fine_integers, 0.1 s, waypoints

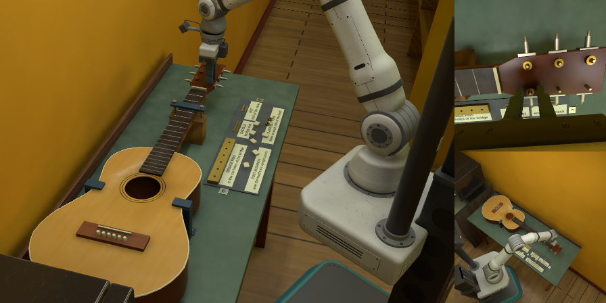R 622 31 122, 0 0 -100, 47 -88 -1, 21. Base. Camera -342 1083 940, 51 -61 -61, -74 -67 5
62170,3097,12219,-30435,-7555,44,2102,0,0,0

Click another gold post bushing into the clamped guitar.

62090,3096,12740,-30421,-7666,27,2051,39,-4,-7
